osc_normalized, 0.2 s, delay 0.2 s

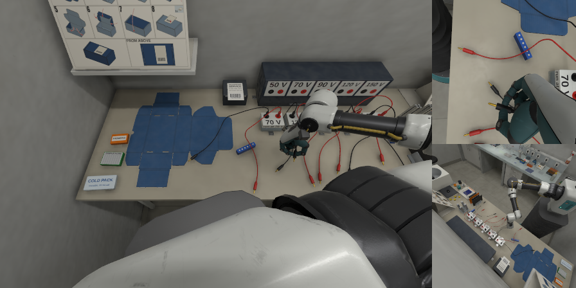R 228 -408 107, -54 -25 -80, 62 52 -58, 0, tips 17 37 107, 19 56 109, 6 46 61, -10 44 54, -22 43 49. Base. Head -20 60. Camera 52 -30 715, 47 -17 -87, -34 -94 0

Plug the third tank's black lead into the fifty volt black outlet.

[0.095, -0.010, 0.025, -0.082, -0.104, -0.195, 1.00, 0.000, -0.013, 0.006, -0.001, 0.005, 0.006, 0.000, 0.000, 0.000, -0.003, -0.002, 0.010, 0.000, 0.000, 0.000, 0.000, 0.000, 0.000, 0.000, 0.000]
